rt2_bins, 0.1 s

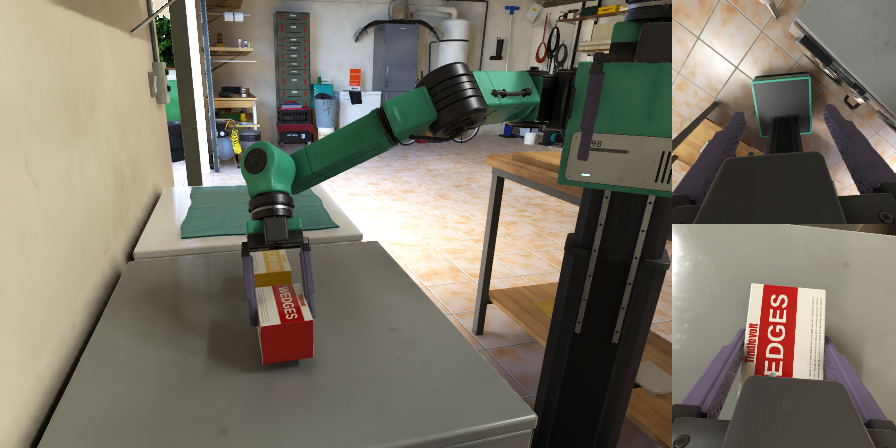R 559 -420 912, 40 41 -82, 71 -71 0, 70. L 388 -42 1154, 0 0 -100, 0 -100 0, 80. Camera 987 -76 1240, -81 -48 -33, -52 86 1

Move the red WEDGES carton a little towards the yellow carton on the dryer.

0 128 128 127 128 128 128 38 128 128 128 128 128 128 0
